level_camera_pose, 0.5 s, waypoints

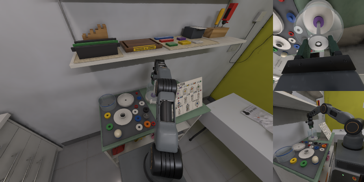R 183 525 686, 0 100 0, 95 1 33, 54. Base. Camera 745, 0 68 73, 100 0 0
R546631422500600500595501533054 B500500500

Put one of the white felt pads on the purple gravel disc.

R546644421500600499595501533045
